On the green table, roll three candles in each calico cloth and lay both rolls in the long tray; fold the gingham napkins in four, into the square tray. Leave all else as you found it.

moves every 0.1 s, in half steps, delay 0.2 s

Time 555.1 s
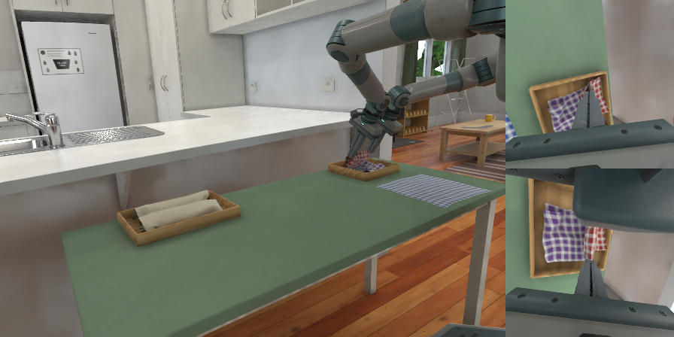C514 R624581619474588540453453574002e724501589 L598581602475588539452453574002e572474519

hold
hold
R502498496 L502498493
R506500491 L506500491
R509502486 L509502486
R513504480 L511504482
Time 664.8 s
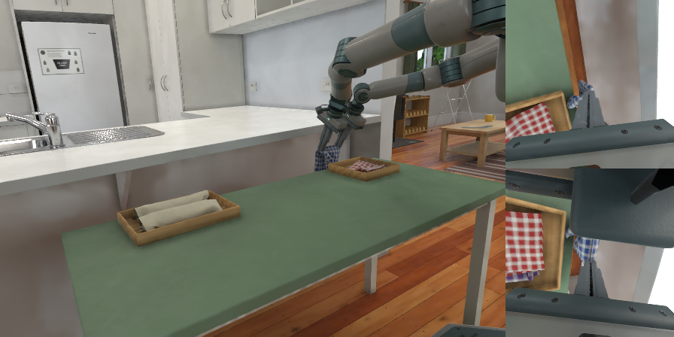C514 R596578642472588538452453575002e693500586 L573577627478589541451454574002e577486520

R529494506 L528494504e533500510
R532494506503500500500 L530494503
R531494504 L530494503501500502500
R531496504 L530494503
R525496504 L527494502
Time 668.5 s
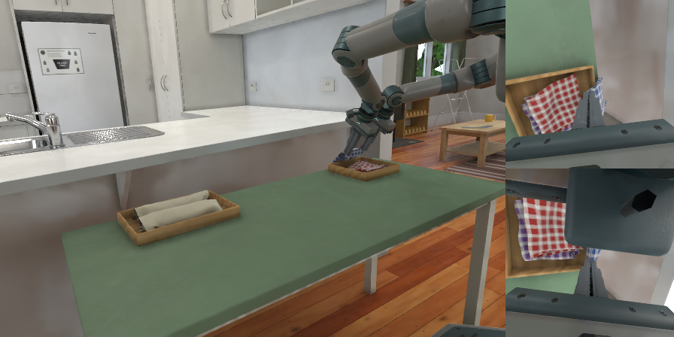C514 R620581627471587541454450574002e722503588 L598581612475587544453450572002e575479520

R514508472 L513506470
R514508472 L513508470
R513508470 L512508469
R513508470 L512508469
R514508469 L512508469
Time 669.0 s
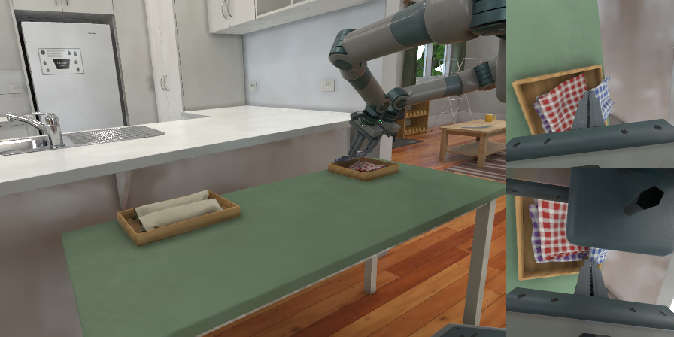C514 R623583622471587541454450573002e726505587 L601583607475587544453450572002e573480519

R516508471 L514510469
R514508472 L514510469
R514508472 L513508470498500501500
R512508473 L511508472
R512506473 L511506474
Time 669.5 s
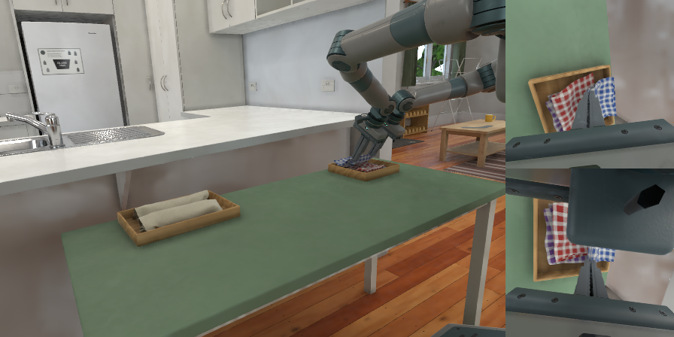C514 R626585616471587541454450574002e729507586 L603585601475587544453450572002e571481518

R511506474 L511506474e504502502
R512506476 L511506474
R510506477499500498500 L510506477499500498500
R512506479 L510506477
R510504480 L509506478
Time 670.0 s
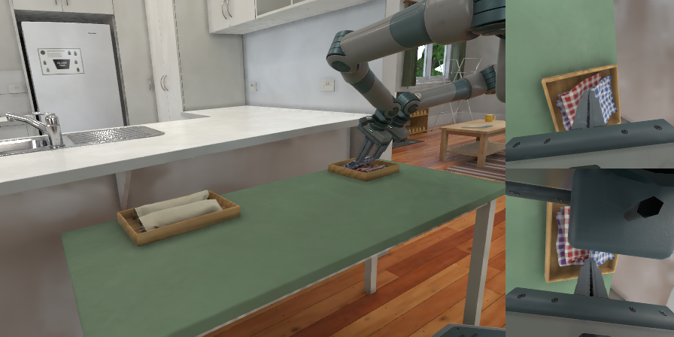C514 R628587611471587541454450573002e731509586 L606587597475587543453450573002e571481518

R510504480499500498500 L509504478499500498500
R510504480498500497500 L510504480497500500500
R512504479 L510502480496500498500
R511502482 L510502483
R509502486499500498500e501496502 L506502485
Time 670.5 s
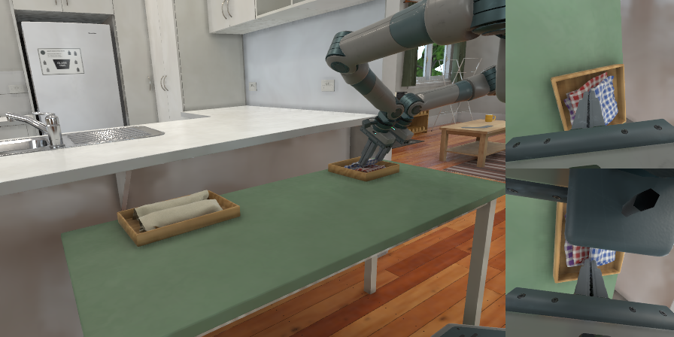C514 R631588608472588539453452574002e732509585 L608588593476588542452452574002e571482518

L504500489
hold
hold
hold
R501498494 L501498494
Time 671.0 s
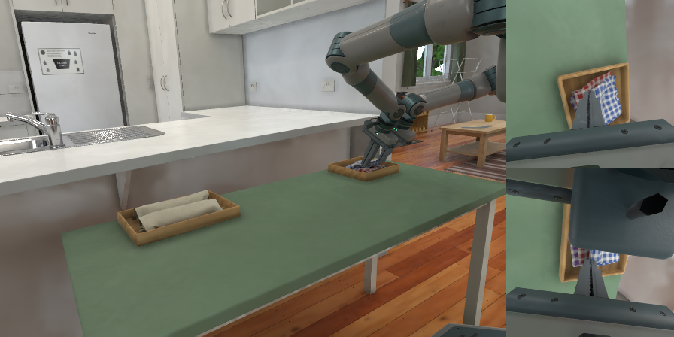C514 R632589606473588539453453575002e732509585 L609589591477588541452453574002e570482518

R503500490500500500500 L501500492
R506500488 L503500490
R506500488498500501510 L504500489499498498510
R506498491498500501507 L503498490499498498507
R502496493498500501506 L502498493500500500508
R499494496500500500500 L502496496
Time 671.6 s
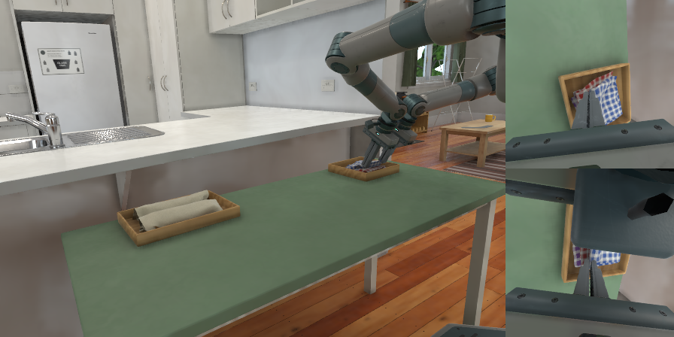C514 R633589604473588538453453575012e734509585 L610589590477588541452453574010e570483518

R499492496500500500511 L502492496
R501488494 L502488496500500500500
R502486493 L502486493500500500503
R504480492499500498500 L503482490499500498500
R507476490 L505478486
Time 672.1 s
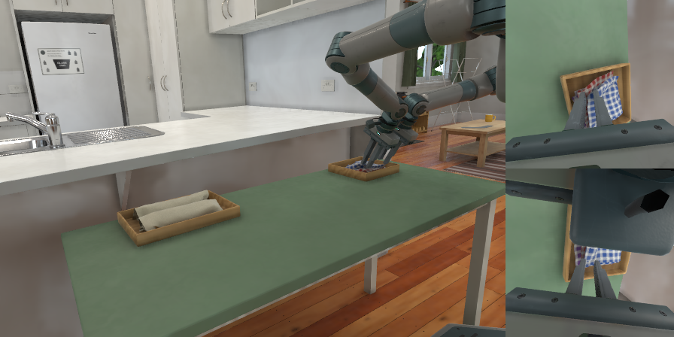C514 R633588604472588538453453575020e734509585 L610588589477588541452453574021e570482518

R508472487 L505472486499500498500
R511470484498500497505 L507470482496500498504e496476501
R511466482495500496500 L507464480495500496500e497468502
R513460478491500494505 L509460476491500494505e492464499
R515454474486500491500 L510454467486500491500
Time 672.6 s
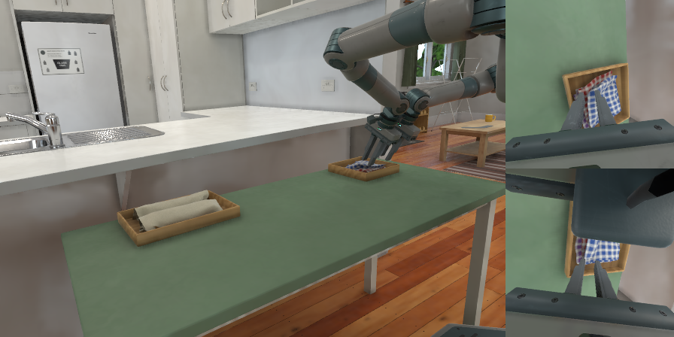C514 R635583602473589537453455576025e736506586 L611584587478589539451455575025e568477518

R519448468482500486504 L510448463479500488504
R524444465478500484500 L509446456475500486500
R527442460476500481506 L512442449474500485506
R538438454473500480500 L516438438472500483500
R549434449472500479507 L519432428471500484507
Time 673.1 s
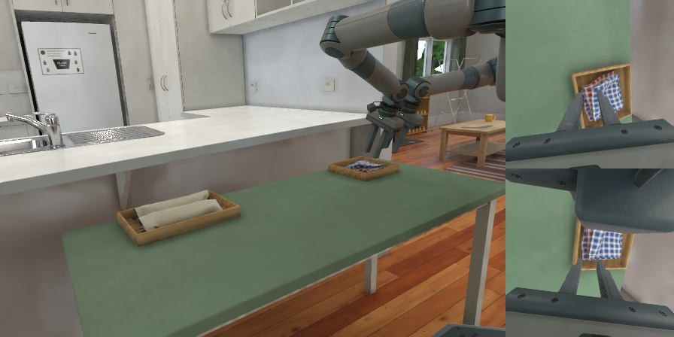C514 R638575597479594528450465580034e735500588 L613575581483594530449466579034e565470516

R561428445472500479500 L521428417470500483500
R567428443470500477503 L523428413467500482503e473462480
R562438446473500480500 L520438423471500484500
R549450459478500484500 L516452438478500487500
R531470474 L509470461
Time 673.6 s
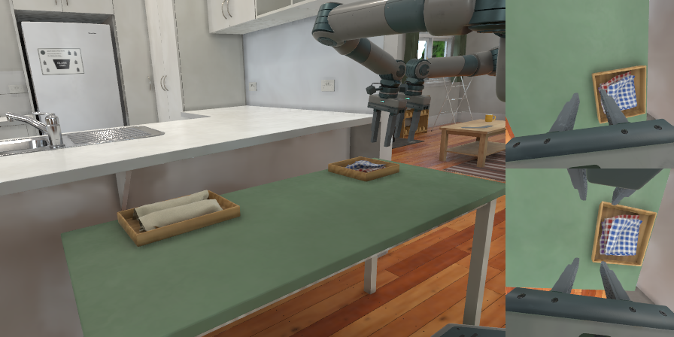C514 R649560586494600507447491584050e738490590 L617560565496600508446491584050e558460511

R516484485 L503486478492500496500
hold
R502496496
L500498497
hold
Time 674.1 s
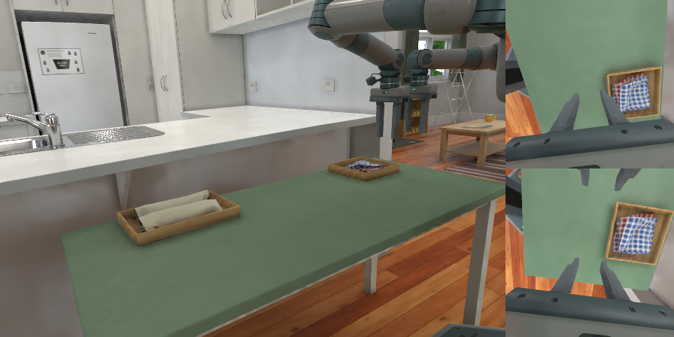C514 R655556582500600500447500585050e739488590 L619556559500600500446500584050e556459510

hold
hold
hold
hold
hold
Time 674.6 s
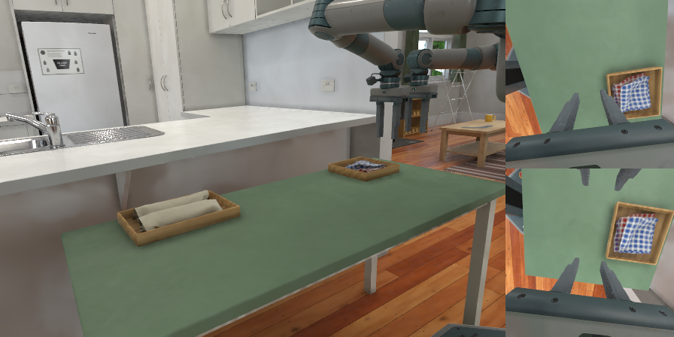C514 R655556582500600499447500585050e739488590 L619556559500600499446501584050e556459510

hold
hold
hold
hold
hold
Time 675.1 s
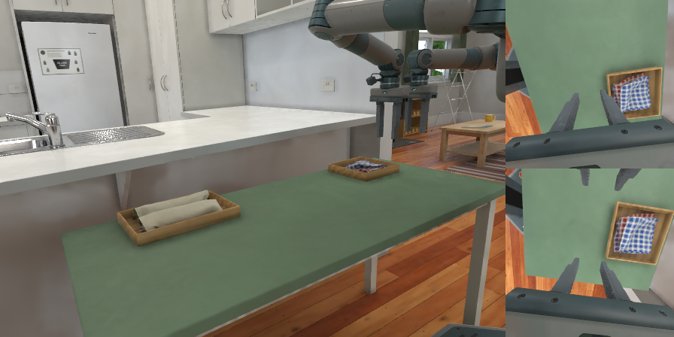C514 R655556582500600499447500585050e739488591 L619556559500600499446501584050e556459510

done
